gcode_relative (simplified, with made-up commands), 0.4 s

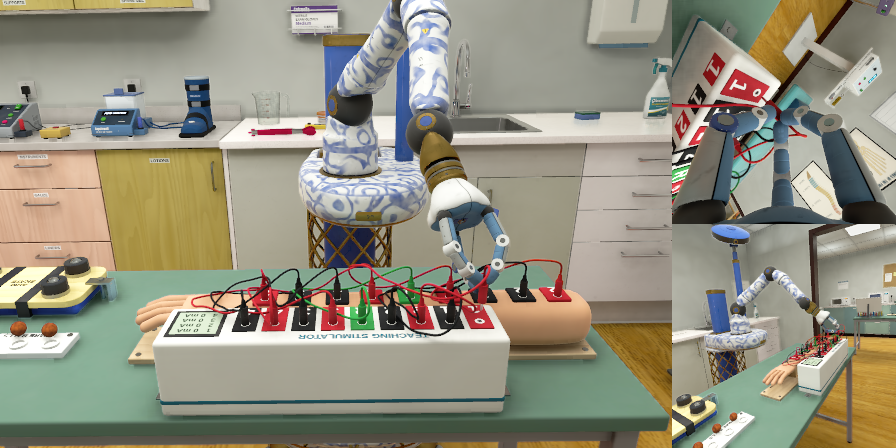R 714 166 984, 73 20 -66, 64 16 75, 7, tips 0 -19 146, 7 0 142, -7 0 141. Base. Camera 1356 -24 1297, -94 -1 -34, -1 100 -2

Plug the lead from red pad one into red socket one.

G91 G1 X0.0 Y0.0 Z0.0 A0.0 B0.0 C0.0 S0.0
M100 (index) 0.6 1.0 1.1
